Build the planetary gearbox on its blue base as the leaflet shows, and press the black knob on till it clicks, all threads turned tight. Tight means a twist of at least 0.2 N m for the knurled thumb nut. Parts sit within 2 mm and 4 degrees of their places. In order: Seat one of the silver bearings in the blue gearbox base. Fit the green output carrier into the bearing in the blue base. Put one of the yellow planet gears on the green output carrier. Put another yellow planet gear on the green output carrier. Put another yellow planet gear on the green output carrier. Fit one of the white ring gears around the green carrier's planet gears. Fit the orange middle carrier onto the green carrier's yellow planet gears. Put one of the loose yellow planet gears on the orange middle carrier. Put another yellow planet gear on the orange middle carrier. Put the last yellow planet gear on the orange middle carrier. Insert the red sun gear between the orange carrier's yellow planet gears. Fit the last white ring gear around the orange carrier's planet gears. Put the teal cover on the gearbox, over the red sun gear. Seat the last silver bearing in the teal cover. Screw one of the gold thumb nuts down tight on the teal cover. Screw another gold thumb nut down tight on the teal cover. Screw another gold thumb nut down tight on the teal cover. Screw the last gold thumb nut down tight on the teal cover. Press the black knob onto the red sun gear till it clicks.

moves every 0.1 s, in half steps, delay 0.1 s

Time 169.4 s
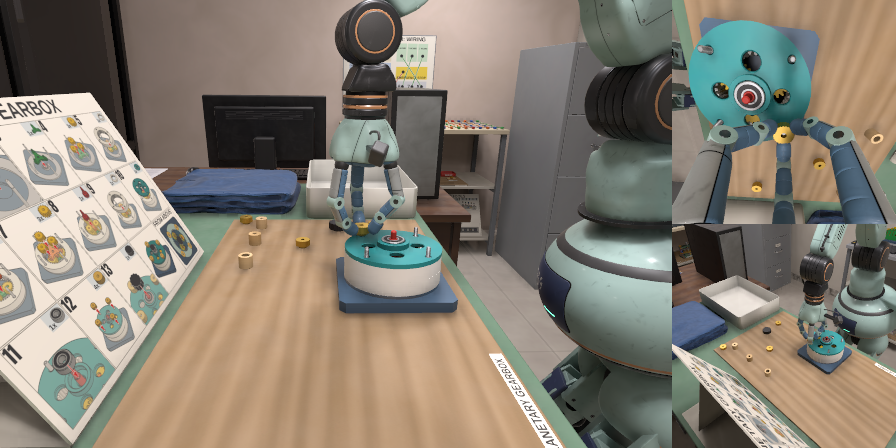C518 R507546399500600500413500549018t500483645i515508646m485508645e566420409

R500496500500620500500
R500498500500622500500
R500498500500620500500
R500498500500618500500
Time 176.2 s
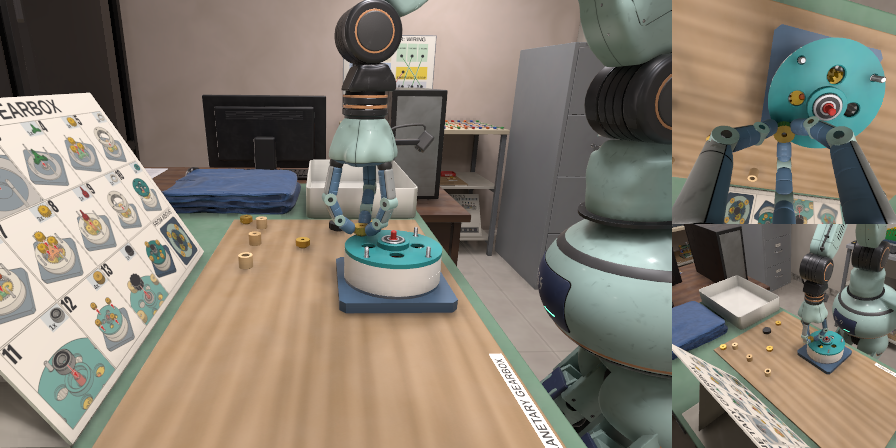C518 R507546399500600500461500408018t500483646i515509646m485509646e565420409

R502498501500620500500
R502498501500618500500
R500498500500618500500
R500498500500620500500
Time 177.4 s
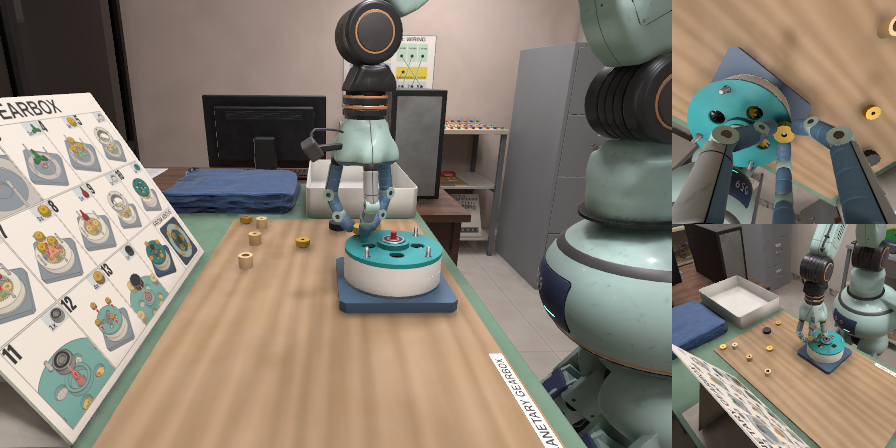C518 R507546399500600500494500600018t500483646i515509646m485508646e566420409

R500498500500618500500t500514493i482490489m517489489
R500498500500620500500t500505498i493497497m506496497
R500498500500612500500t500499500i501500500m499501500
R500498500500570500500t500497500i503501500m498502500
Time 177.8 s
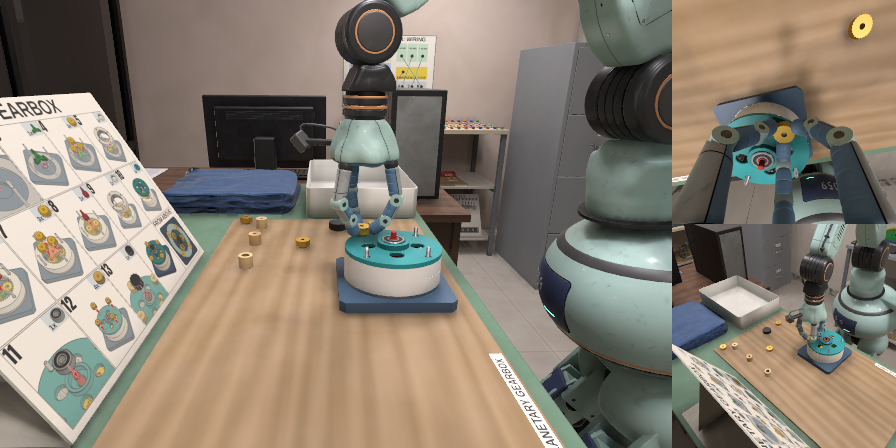C518 R507546399500600500575500567019t500483646i515509646m484508646e566420409

R500498500500526500500t500496500i503502500m497502500
hold
hold
Rt500499500i502501500m498501500
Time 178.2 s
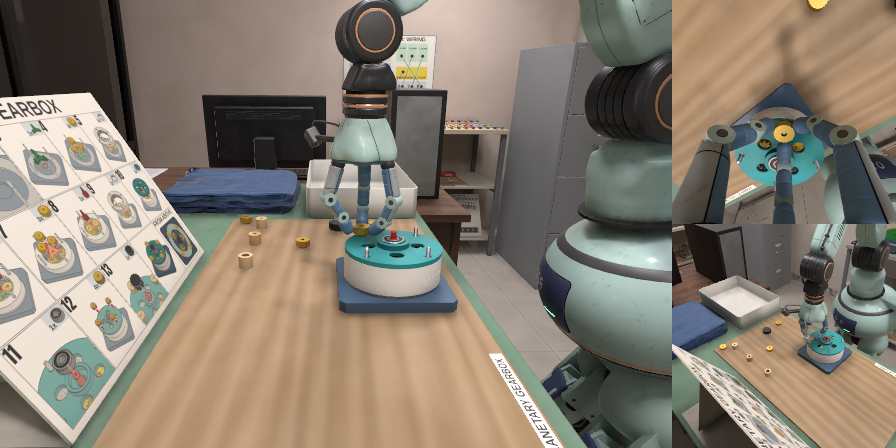C518 R507545399499600500592500540029t500478646i519511646m481511646e566420410

Rt500499500
R500502500t500498500
hold
Ri501501500
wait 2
R502494501500450500500
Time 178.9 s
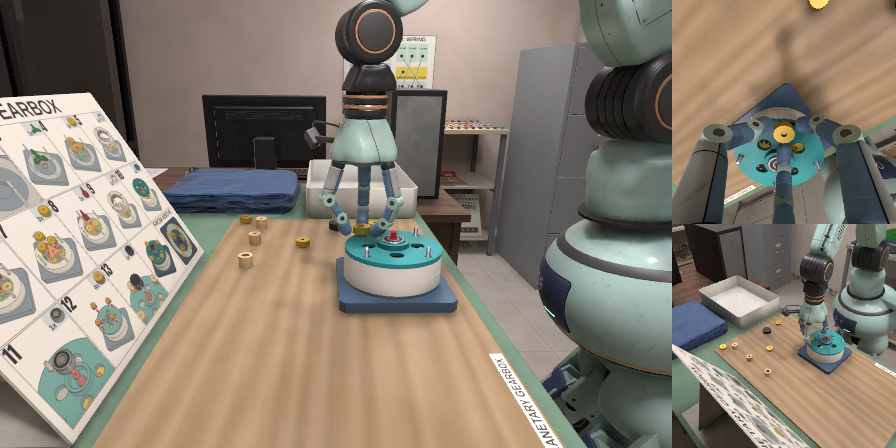C518 R507546399500600500592500540032t500476646i520512646m480512646e566420409

R502490501500400500500
R500492500500382500500
R500498500500382500500
R500500500500382500500
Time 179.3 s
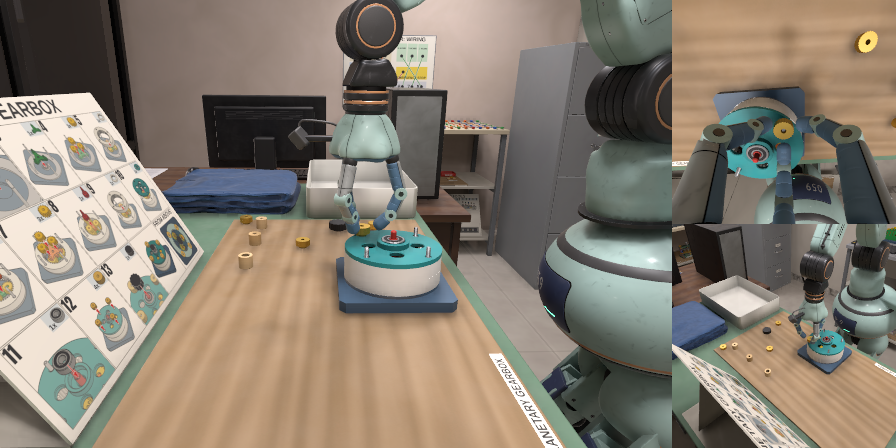C518 R507544399500600500534500594032t500476646i521512646m480512646e567419410

R500500500500382500500
R500500500500380500500
R500500500500380500500
R500500500500378500500
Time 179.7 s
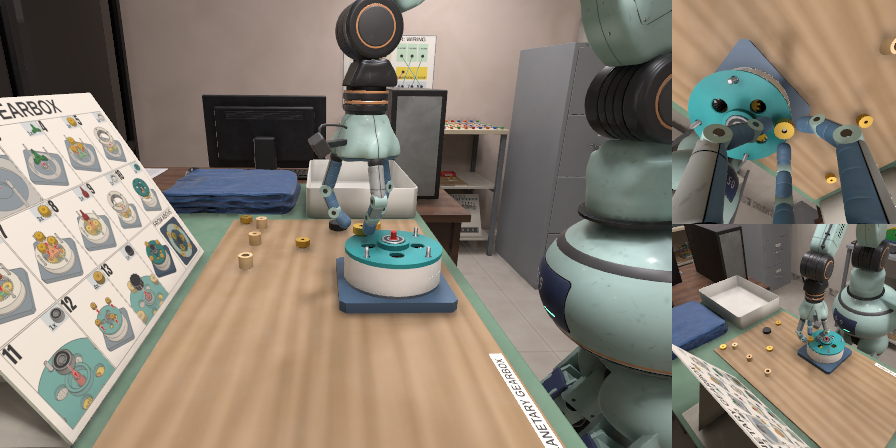C518 R507544399500600500459500591032t500476646i521512646m480512646e567419410

R499500502500378500500
R499500502500382500500
R500500500500382500500
R500500500500380500500
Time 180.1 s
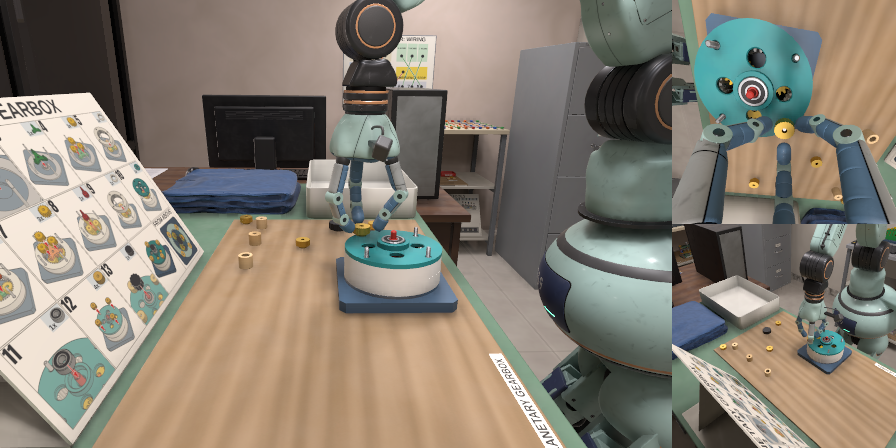C518 R507544399500600500403500524032t500476646i521512646m480512646e567419410

R500500500500380500500
R500500500500380500500
R500500500500380500500
R500500500500382500500
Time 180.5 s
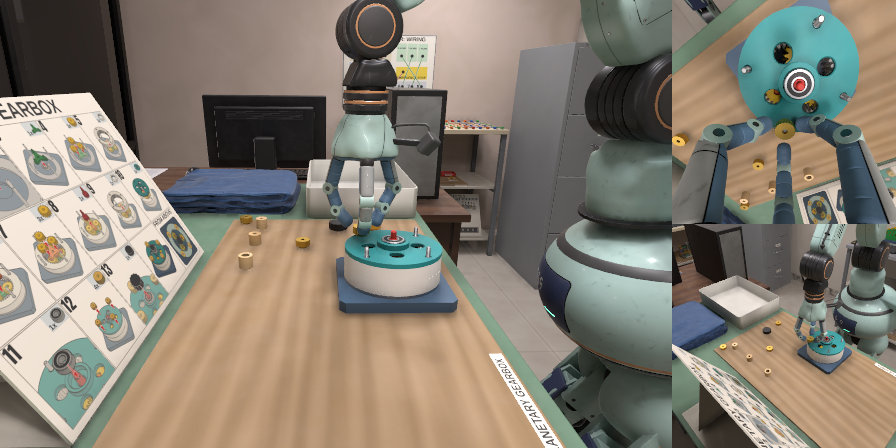C518 R507544399500600500420500439032t500476646i521512646m480512646e567419410

R498500499500378500500
R498500499500380500500
R500500500500382500500
R502500501500382500500
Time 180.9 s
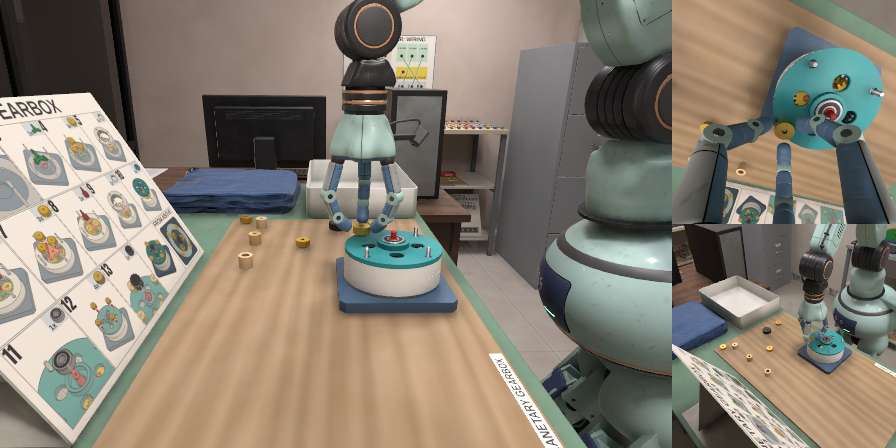C518 R507544399500600500498500400032t500476646i521512646m480512646e566419410

R500500500500380500500
R500504500500380500500
R501506498500380500500t500504500i497498500m503498500
R501506498499382502500
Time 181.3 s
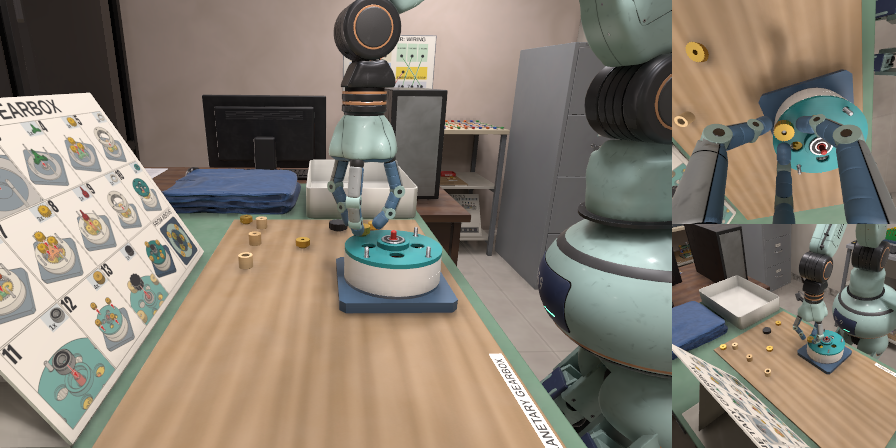C518 R507545399501600500577500436032t500476646i521512646m480512646e566420410

R500504500499388502500t500504500i497498500m503498500
R499502502500430500500t500504500i496498500m504498500
R500502500500476500500t500504500i497498500
Rt500502499i497498499m503498499
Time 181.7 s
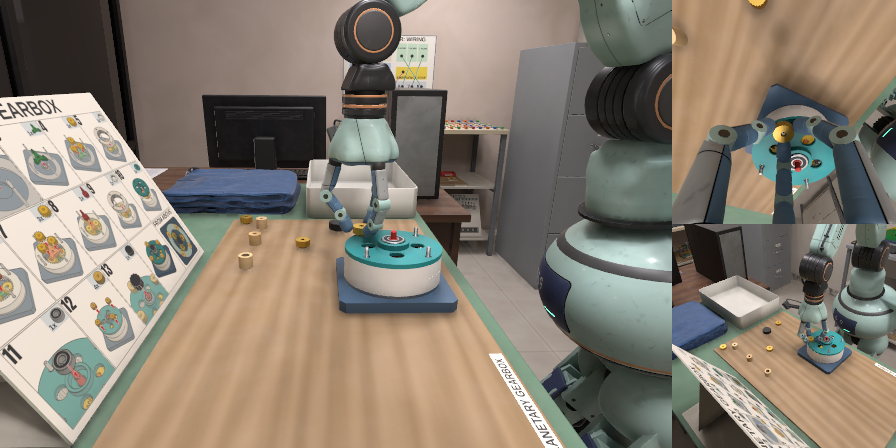C518 R507546399500600500600500495023t500481646i517510646m483510647e566420409

Rt500506497i492495496m509495495
R500500500500508500500t500511494i486492492m515492491
R500500500500550500500t500513494i484491491m516491491
R500500500500594500500i485492491
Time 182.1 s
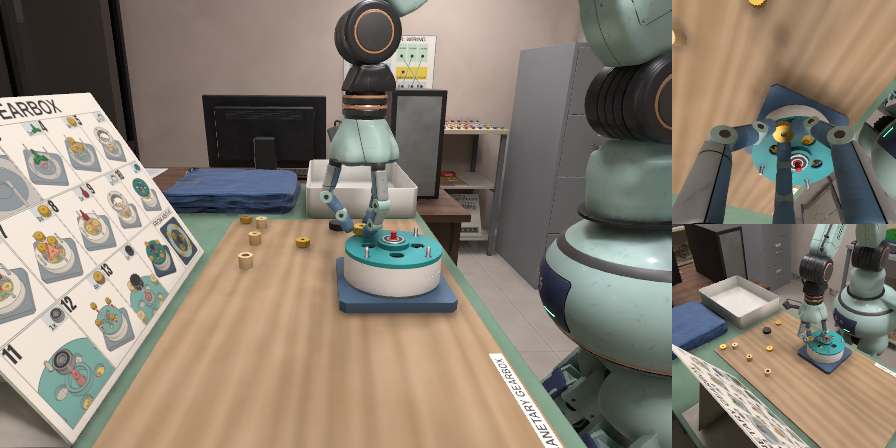C518 R507546399500600500598500481019t500482646i515508645m485509645e565420409

R499498502500616500500t500513494i484492491m516490491
R499498502500620500500t500515493i482491489m518488489
R500500500501620498500t500516491i480489487m521487486
R500500500501618498500t500517491i479488486m522486485
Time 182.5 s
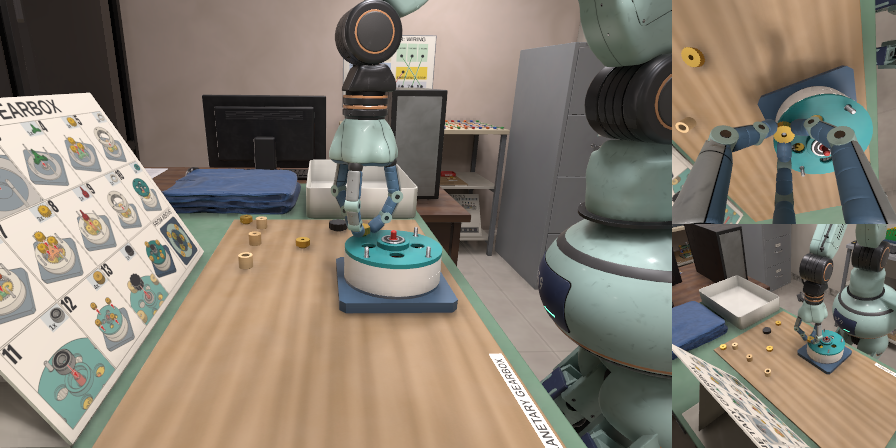C518 R507546399500600500557500418019t500483645i515509645m485509645e566420410

R500498500500620500500
R500498500500618500500
R499500502500622500500
R499498502501620498500
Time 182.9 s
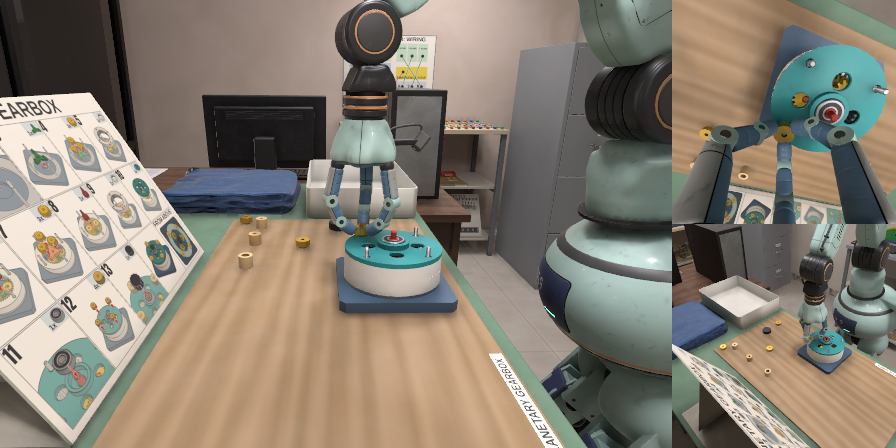C518 R507546399500600500472500404019t500483645i515509645m485509645e565420409

R499498502501620498500
R499500502500622500500
R499498502500620500500
R501498503500618500500
